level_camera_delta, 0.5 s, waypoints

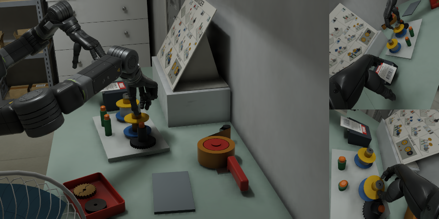R -103 571 1334, 0 100 0, 44 0 90, 38, tips 14 21 124, 24 74 126, 7 74 125, -10 40 66, -22 39 60. L -305 518 1616, 0 100 0, -91 0 41, 96, tips 15 13 123, 21 -106 124, 4 -106 126, -12 -107 122, -28 -104 102. Base. Camera 1537, -2 40 92, 100 4 0

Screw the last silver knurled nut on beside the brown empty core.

R487501499500450500499t500499500i500499500m500499500r500500500l500500500 L501500500t500500500i500500500m500500500r500500500l500500500 B500500500
